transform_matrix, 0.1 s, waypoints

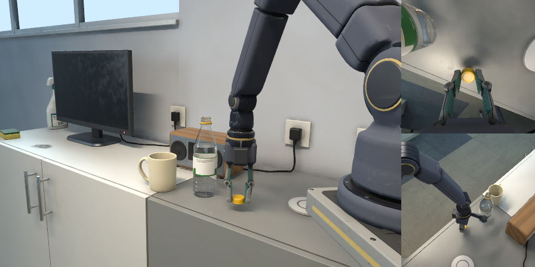R 516 78 41, 0 0 -100, -23 -97 0, 30. Camera -197 270 348, 97 -13 -21, -13 -99 2
matrix: 0.974 -0.226 -0.003 0.516 -0.226 -0.974 0.001 0.078 -0.003 0.000 -1.000 0.041; gripper: 0.030

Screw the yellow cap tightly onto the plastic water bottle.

matrix: 0.974 -0.227 -0.002 0.525 -0.227 -0.974 0.001 0.083 -0.002 0.000 -1.000 0.150; gripper: 0.000
